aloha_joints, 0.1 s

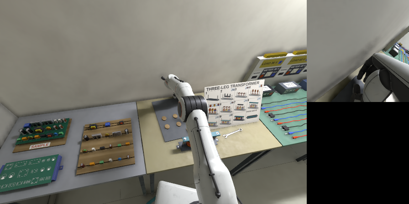R joints -17 73 47 -61 54 75, 885 143 28, 6 1 -100, 73 -68 4, 6, tips 25 47 155, 25 87 157, 8 62 106, -14 57 94, -30 55 85. Torso joints 593. Base. Camera 21 175 859, 67 15 -73, 22 -98 0
[-0.298, 1.268, 0.814, -1.057, 0.945, 1.309, 0.05, 0.025, 0.047, 0.155, 0.025, 0.087, 0.157, 0.008, 0.062, 0.106, -0.014, 0.057, 0.094, -0.030, 0.055, 0.085, 0.593, 0.000, 0.000, 0.000]

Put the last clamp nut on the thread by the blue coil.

[-0.298, 1.306, 0.781, -1.062, 0.950, 1.320, 0.05, 0.025, 0.047, 0.155, 0.025, 0.087, 0.157, 0.008, 0.062, 0.106, -0.014, 0.057, 0.094, -0.030, 0.056, 0.085, 0.593, 0.000, 0.000, 0.000]
